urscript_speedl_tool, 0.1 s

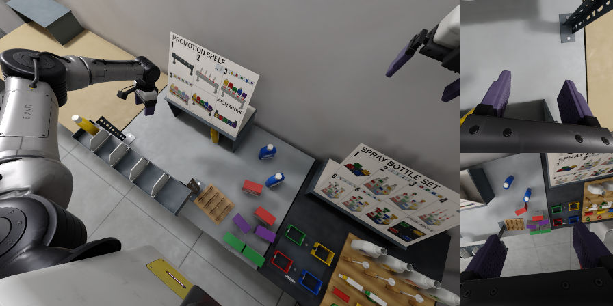R 366 279 261, 0 100 0, 83 0 -57, 94. L -369 683 481, -36 88 -30, -64 0 77, 66. Base. Head 34 69. Camera 1798, 0 93 36, 100 0 0

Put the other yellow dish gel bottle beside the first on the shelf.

speedl(in_tool([0.000, 0.000, 0.000, 0.00, 0.00, 0.00]), a=5) # right
rq_move(0) # right
speedl(in_tool([-0.078, -0.050, 0.002, -0.37, 0.16, 0.57]), a=5) # left
rq_move(75) # left
set_base([0.000, 0.000, 0.00])
set_head([0.00, 0.00])
